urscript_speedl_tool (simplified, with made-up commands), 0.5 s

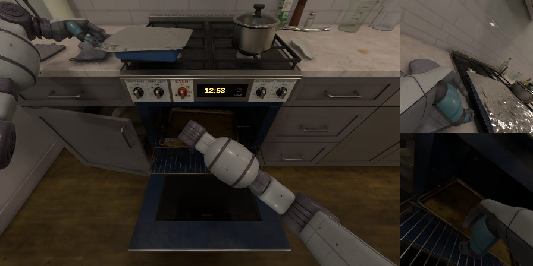R -41 658 489, 1 100 -1, 4 1 100, 37, tips 21 29 153, 33 86 155, 9 86 154. L -388 231 700, 88 46 -13, -13 -3 -99, 23, tips 21 -28 153, 22 -88 155, 9 -54 93. Base. Head 0 49. Camera 1215, 0 75 66, 100 0 0

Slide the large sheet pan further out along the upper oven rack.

right: speedl(in_tool([0.007, 0.006, 0.048, 0.01, 0.01, 0.01]), a=5)
right: rq_move(177)
right: set_thumb([0.000, 0.000, 0.000])
right: set_index([0.000, 0.000, 0.000])
right: set_middle([0.000, 0.000, 0.000])
left: speedl(in_tool([0.000, 0.000, 0.000, 0.00, 0.00, 0.00]), a=5)
left: rq_move(205)
left: set_thumb([0.000, 0.000, 0.000])
left: set_index([0.000, 0.000, 0.000])
left: set_middle([0.000, 0.000, 0.000])
set_base([0.000, 0.000, 0.000])
set_head([0.00, 0.00])
